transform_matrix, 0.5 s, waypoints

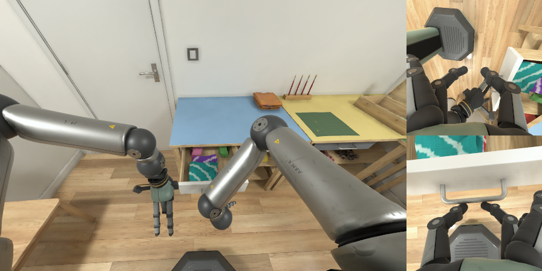R 417 -65 706, 58 0 -81, 0 -100 0, 24, tips 0 -22 145, 23 102 129, 0 20 147, -23 99 132. L 343 122 855, -11 -8 -99, 99 -1 -11, 24, tips 0 22 145, 23 -100 131, 0 -20 147, -23 -102 129. Base. Camera 137 -1 1410, 73 -2 -69, -3 -100 0
right matrix: 0.812 0.001 0.583 0.417 0.002 -1.000 -0.001 -0.065 0.583 0.002 -0.812 0.706; gripper: 0.024; thumb: 0.000 -0.022 0.145; index: 0.023 0.102 0.129; middle: 0.000 0.020 0.147; ring: -0.023 0.099 0.132
left matrix: 0.001 0.994 -0.109 0.343 0.996 -0.010 -0.084 0.122 -0.085 -0.108 -0.990 0.855; gripper: 0.024; thumb: 0.000 0.022 0.145; index: 0.023 -0.100 0.131; middle: 0.000 -0.020 0.147; ring: -0.023 -0.102 0.129
base: 0.000 0.000 0.000

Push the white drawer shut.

right matrix: 0.762 0.003 0.648 0.474 -0.001 -1.000 0.006 -0.064 0.648 -0.005 -0.761 0.707; thumb: 0.000 -0.021 0.146; ring: -0.023 0.103 0.128
left matrix: 0.001 0.994 -0.108 0.343 0.996 -0.010 -0.084 0.121 -0.084 -0.108 -0.991 0.856; index: 0.023 -0.102 0.129; middle: 0.000 -0.021 0.147
